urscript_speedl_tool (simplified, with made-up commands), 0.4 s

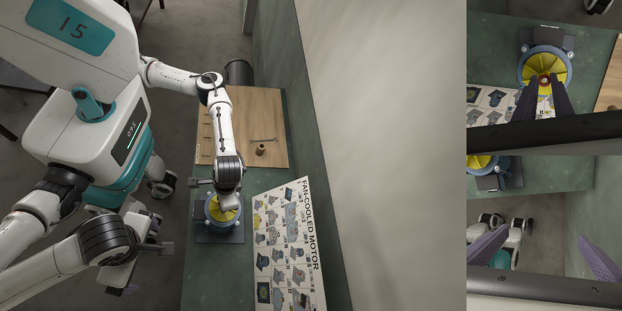R -157 661 60, 0 100 0, -22 0 -97, 128. L 37 779 235, 0 100 0, -26 0 97, 23. Base. Camera 1019, 8 88 46, 100 -9 0

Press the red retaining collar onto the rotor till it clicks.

right: speedl(in_tool([0.000, 0.000, 0.000, 0.00, 0.00, 0.00]), a=5)
right: rq_move(0)
left: speedl(in_tool([-0.019, -0.001, 0.055, 0.00, -0.01, 0.00]), a=5)
left: rq_move(226)
set_base([0.000, 0.000, 0.000])
